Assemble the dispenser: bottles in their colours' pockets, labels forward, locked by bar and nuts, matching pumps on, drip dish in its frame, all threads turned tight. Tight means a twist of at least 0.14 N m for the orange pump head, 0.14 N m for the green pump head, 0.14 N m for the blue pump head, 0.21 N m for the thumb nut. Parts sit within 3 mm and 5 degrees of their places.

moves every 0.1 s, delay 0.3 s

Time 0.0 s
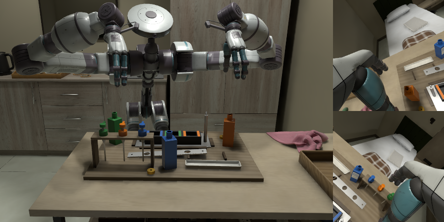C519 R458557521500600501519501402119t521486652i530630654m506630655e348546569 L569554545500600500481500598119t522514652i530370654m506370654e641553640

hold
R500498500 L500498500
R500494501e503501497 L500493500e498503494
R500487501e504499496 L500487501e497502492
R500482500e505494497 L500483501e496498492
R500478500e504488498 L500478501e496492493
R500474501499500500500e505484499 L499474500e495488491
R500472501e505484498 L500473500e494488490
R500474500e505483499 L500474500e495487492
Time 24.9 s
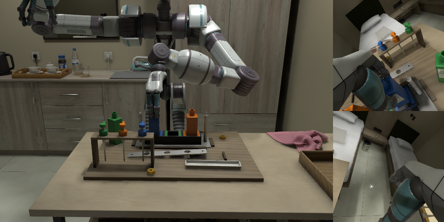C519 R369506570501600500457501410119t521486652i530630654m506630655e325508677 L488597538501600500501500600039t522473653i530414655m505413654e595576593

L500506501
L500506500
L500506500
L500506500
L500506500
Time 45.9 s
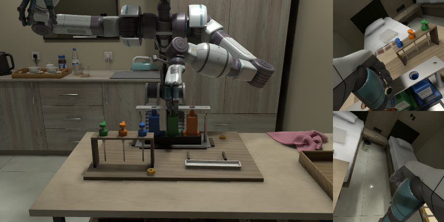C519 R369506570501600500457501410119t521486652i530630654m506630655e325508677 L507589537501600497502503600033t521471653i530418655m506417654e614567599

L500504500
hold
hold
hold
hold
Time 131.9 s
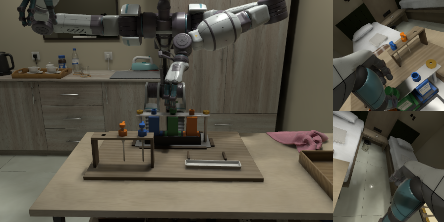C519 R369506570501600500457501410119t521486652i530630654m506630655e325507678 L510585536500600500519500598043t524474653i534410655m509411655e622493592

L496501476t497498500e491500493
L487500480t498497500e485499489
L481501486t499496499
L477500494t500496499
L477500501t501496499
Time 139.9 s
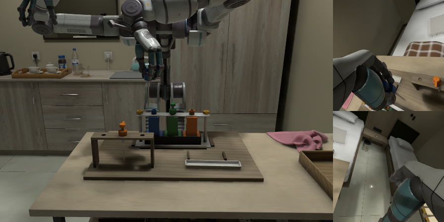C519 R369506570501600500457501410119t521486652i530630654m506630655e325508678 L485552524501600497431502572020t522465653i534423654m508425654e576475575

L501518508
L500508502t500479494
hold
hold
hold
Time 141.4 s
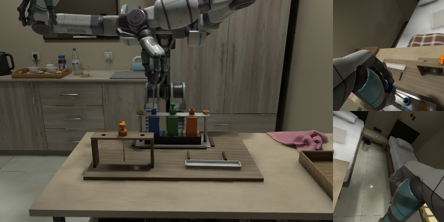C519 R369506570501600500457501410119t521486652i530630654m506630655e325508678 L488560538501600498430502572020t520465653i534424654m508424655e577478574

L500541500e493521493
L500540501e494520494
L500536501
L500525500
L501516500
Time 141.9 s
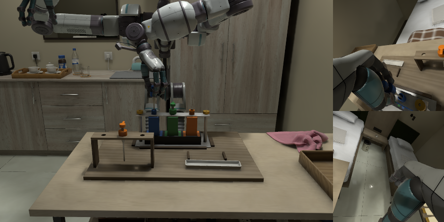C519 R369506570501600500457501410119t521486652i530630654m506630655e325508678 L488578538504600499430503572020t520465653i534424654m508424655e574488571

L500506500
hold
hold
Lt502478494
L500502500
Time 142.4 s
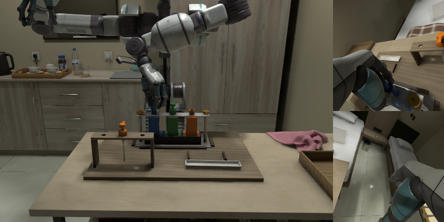C519 R369506570501600500457501410119t521486652i530630654m506630655e325507678 L488587538504600499430503572020t520465653i534424654m508424655e573492570

L500504499500501501500
L500506499
L500505500
L500506501
L500506500
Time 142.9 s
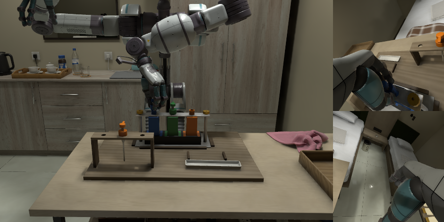C519 R369506570501600500457501410119t521486652i530630654m506630655e325507678 L488588538503600499431503572020t520465653i534424654m508424655e573493570

L500507500
L500506500
L500500500
hold
hold
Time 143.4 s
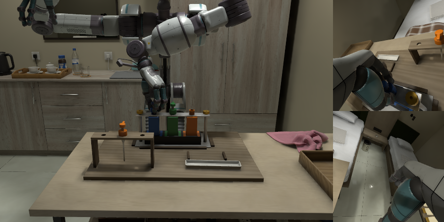C519 R369506570501600500457501410119t521486652i530630654m506630655e325507678 L488591538503600499431503572020t520465653i534424654m508425654e573495569

hold
hold
hold
L500500500t502483496i499508498m500509497
L500499500t501494499i500503499m500503499
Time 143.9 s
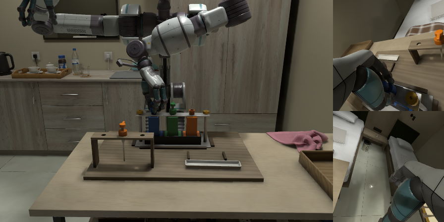C519 R369506570501600500457501410119t521486652i530630654m506630655e325507678 L488590538503600499431503572020t520465653i534424654m508425655e573495569

Lt500501500i500499500m500499500
hold
Li499499500
Lt500501500i500499500m500499500
Lt500502500i500497500m500497500
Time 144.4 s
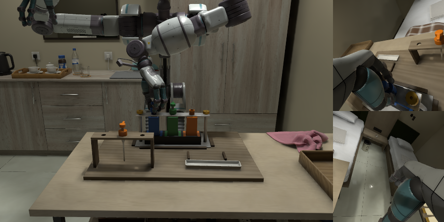C519 R369506570501600500457501410119t521486652i530630654m506630655e325507678 L488590538503600499431503572023t520467653i534423655m509423655e573495569

L501499500t500506500i500491500m500491500
L501494500500500501500t501509500i500489500m500487499
L503489500501502503500t501506500i500492500m500491500
L509487501501511503500t501501500
L515489502501522501500e537484512
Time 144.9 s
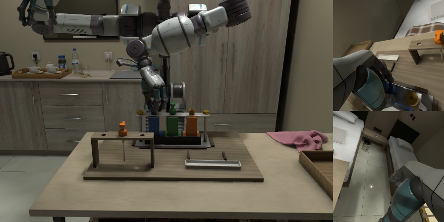C519 R369506570501600500457501410119t521486652i530630654m506630655e325507678 L488590538503600499431503572033t520471653i534417655m509417655e574495570

L518493498500528500500e540486514
L517496492500530500500e542490516
L513500485500530500500e541495516
L507499479500529501500t499498500e535496515
L500502477500529501500e526501511
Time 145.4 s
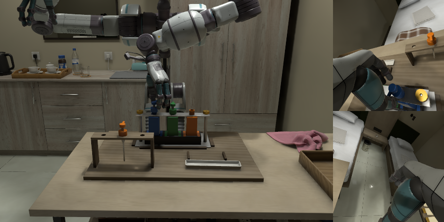C519 R369506570501600500457501410119t521486652i530630654m506630655e325508678 L493585538501600500456501590043t522475653i534411655m509410655e590489575

L492502475500529501500t499497500e518503507
L484500477500525501500e506503502
L479500482500519501500t500497499e497502498
L476499489499510501500t500497499e487501494
L475501497t501497499e483501492
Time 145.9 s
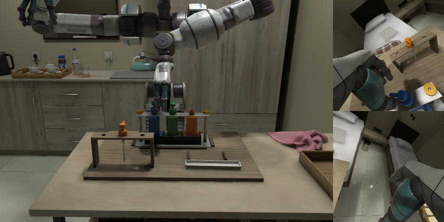C519 R369506570501600500457501410119t521486652i530630654m506630655e325508678 L494585527501600500507500600043t521475654i534411655m509410655e600489579

L477501506
L480500513500500501500
L487501520
L494501523t502501501
L503501524t503503501e503497502
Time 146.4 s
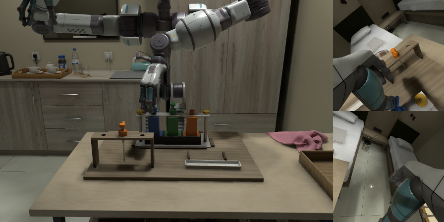C519 R369506570501600500457501410119t521486652i530630654m506630655e325507678 L482585525500600500519500598040t520471652i534411655m509410655e593489576

L510501521t502504501
L517501516t501504501
L522500509t499504501
L524500501t498504500
L523501493e517498509
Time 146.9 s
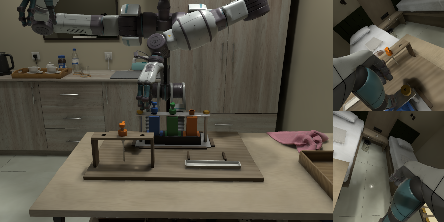C519 R368506570501600500457501410119t521486652i530630654m506630655e325508678 L482586536500600499520501598040t523471653i534411655m509410655e596489578

L518501485
L512500480t498500500
L504500477
L497500477t498498500
L489500479e485498493
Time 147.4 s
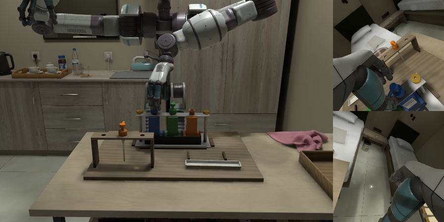C519 R369505570501600500457501410119t521486652i530630654m506630655e325508678 L493586534500600500519501598045t523476653i534411655m509410655e605489581

L482501484t499496500
L477500492t499496499
L476501500t500496499
L478500508
L482500516t503498500e486497495
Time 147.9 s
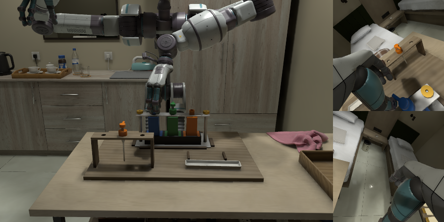C519 R369505570500600500457501410119t521486652i530630654m506630655e325507678 L489586524500600500519500598044t520475654i534411655m509410655e598489578

L490501521
L496500524t503501501
L505501524t503502501
L512500520t502503501
L515501513t501504500e513498506
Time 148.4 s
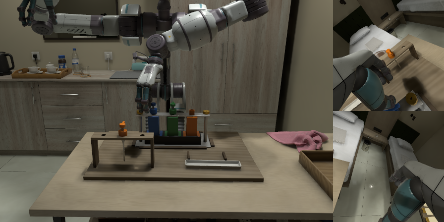C519 R369506570501600500457501410119t521486652i530630654m506630655e325507678 L480586530500600500520500598039t521470653i534411655m509410655e592489576

L515501508t499505500e512496506
L511501505t496508501
Lt493511501
Lt490512501
Lt489513501
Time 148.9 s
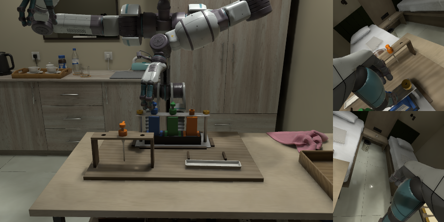C519 R368506570501600500457501410119t521486652i530630654m506630655e325508678 L485586537500600499519501598035t529466652i534411655m509410655e598488578

Lt488514501
Lt488514501
L503500500t487515500i500499500
L499498499t486519500i500496500m500496500
L495494498t486520499
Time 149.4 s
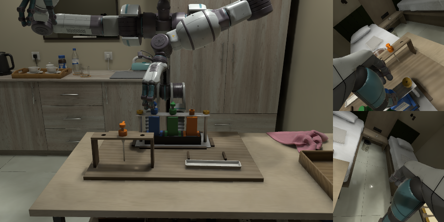C519 R368506570501600500457501410119t521486652i530630654m506630655e325508678 L485586538500600500519500598038t527469653i534411655m509410655e598488578

L496483497500500500500t487518499
L497474493500497499500t489513498
L491477476500488499500t491506499e478485495
L481488458500478500500t505493501e458494486
L475498446500471500500t509488501e444504481
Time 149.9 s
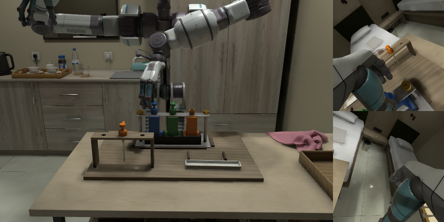C519 R369506569501600500457501410119t521486652i530630654m506630655e325508678 L483582536500600500518500598060t516487653i534407655m509407655e596486578

L473503443500469499500t509488501e438510481
L474505443499468499500t505493500e434514483
L475503444499469500500e431517486
L476505446499470500500e431521490
L478507449498472499500e432524494
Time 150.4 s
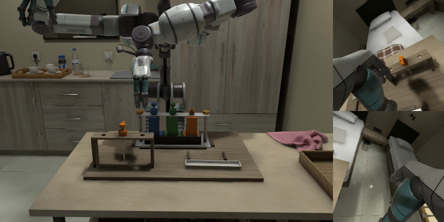C519 R368506569500600501457501410119t521486652i530630654m506630655e325508678 L473578514500600501475499597052t520479653i534407655m509406655e569488570

L483515463498479499500e446525497
L489518477498487499500e465519500
L496511489498494500500e483511500
hold
hold
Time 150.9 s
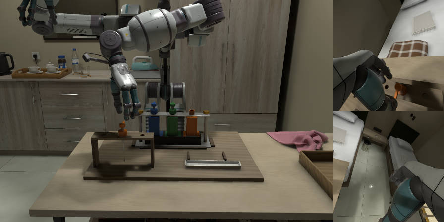C519 R368506570500600501457501410119t521486652i530630654m506630655e325507678 L462582491500600501435499576050t521477653i534407655m509406655e541499567

hold
hold
hold
L499501499
L500501499
